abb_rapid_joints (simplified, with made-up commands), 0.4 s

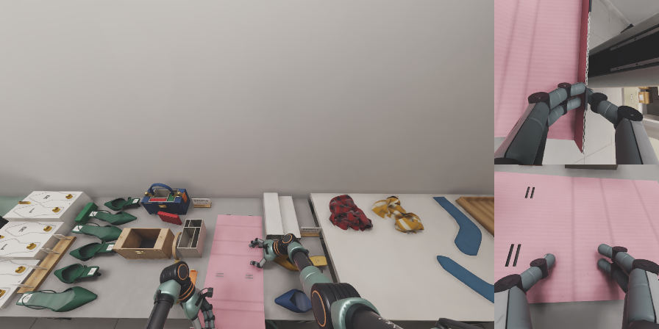R joints 16 -4 35 50 -56 -30, 432 -29 22, 9 70 -71, 100 -3 9, 60, tips 0 -39 145, 12 38 147, -12 38 147. L joints -18 2 89 31 -104 6, 166 136 93, -50 -48 -72, -83 2 56, 0, tips 0 17 145, 12 4 142, -12 -1 142. Torso joints 897. Base. Head 0 43. Camera 129 1 925, 73 0 -68, 0 -100 0
T_ROB_R: MoveAbsJ [16.1,-4.4,35.2,50.4,-56.5,-30.4], v10, fine, tool0;
T_ROB_R: g_MoveTo 59.8;
T_ROB_R: Set_thumb [0.0,-39.1,145.2];
T_ROB_R: Set_index [11.5,37.5,146.5];
T_ROB_R: Set_middle [-11.5,37.9,146.6];
T_ROB_L: MoveAbsJ [-18.2,1.7,88.9,31.5,-103.9,6.4], v10, fine, tool0;
T_ROB_L: g_MoveTo 0.0;
T_ROB_L: Set_thumb [0.0,16.7,144.6];
T_ROB_L: Set_index [11.5,3.8,141.7];
T_ROB_L: Set_middle [-11.5,-0.7,142.4];
Set_torso [897.4];
Set_base [0.0,0.0,0.0];
Set_head [0.1,43.1];

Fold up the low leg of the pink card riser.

T_ROB_R: MoveAbsJ [16.5,-4.4,32.5,50.9,-54.1,-32.7], v30, fine, tool0;
T_ROB_R: g_MoveTo 60.1;
T_ROB_R: Set_thumb [0.0,-38.6,146.7];
T_ROB_R: Set_index [11.5,37.8,146.5];
T_ROB_R: Set_middle [-11.5,40.2,147.3];
T_ROB_L: MoveAbsJ [-4.9,3.4,83.3,39.4,-111.1,12.3], v300, fine, tool0;
T_ROB_L: g_MoveTo 0.3;
T_ROB_L: Set_thumb [0.0,-2.1,135.7];
T_ROB_L: Set_index [11.5,16.8,135.3];
T_ROB_L: Set_middle [-11.5,9.1,137.5];
Set_base [-0.1,0.0,0.0];
Set_head [0.0,43.2];
